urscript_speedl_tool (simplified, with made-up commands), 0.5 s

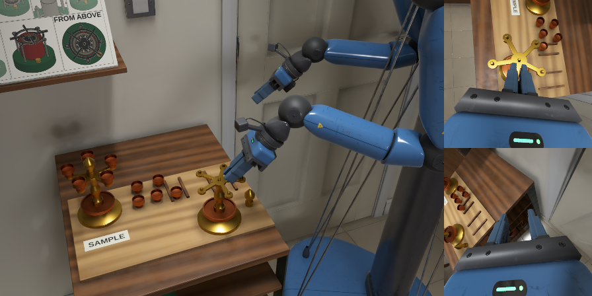R 116 688 1229, -71 71 2, 23 21 95, 42. L 22 688 839, -64 77 -7, -11 0 99, 9. Base. Camera 845, 0 59 81, 100 0 0

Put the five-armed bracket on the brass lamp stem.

right: speedl(in_tool([0.000, 0.000, 0.000, 0.00, 0.00, 0.00]), a=5)
right: rq_move(142)
left: speedl(in_tool([-0.002, 0.000, 0.003, 0.00, 0.00, 0.00]), a=5)
left: rq_move(196)
set_base([0.000, 0.000, 0.000])
